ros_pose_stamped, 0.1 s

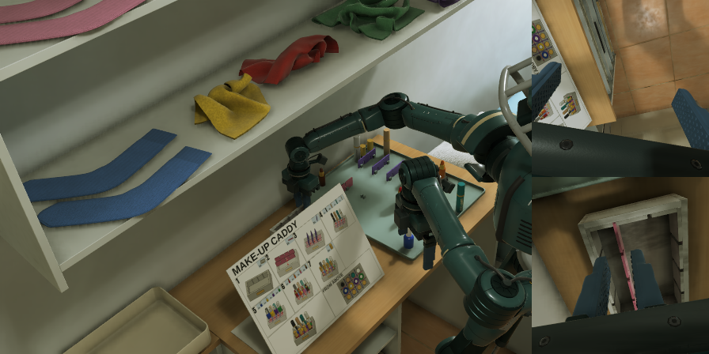R 455 -557 81, 0 0 -100, -49 87 0, 22. L 351 -32 330, 0 0 -100, 0 100 0, 110. Base. Camera 856 904 1362, -16 -78 -61, -95 28 -12
right_pose: {position: {x: 0.4554, y: -0.5568, z: 0.0808}, orientation: {x: -0.254, y: 0.967, z: -0.001, w: 0.001}}
right_gripper: {position: 0.0221}
left_pose: {position: {x: 0.3511, y: -0.0324, z: 0.3302}, orientation: {x: 0.000, y: -1.000, z: 0.000, w: 0.000}}
left_gripper: {position: 0.1100}
base: {forward: 0.0000, left: 0.0000, turn_left: 0.000}

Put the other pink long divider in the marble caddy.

right_pose: {position: {x: 0.4093, y: -0.5825, z: 0.0888}, orientation: {x: -0.250, y: 0.968, z: 0.000, w: 0.001}}
left_pose: {position: {x: 0.3512, y: -0.0325, z: 0.3304}, orientation: {x: 0.000, y: -1.000, z: 0.000, w: 0.000}}
base: {forward: 0.0001, left: 0.0000, turn_left: 0.000}
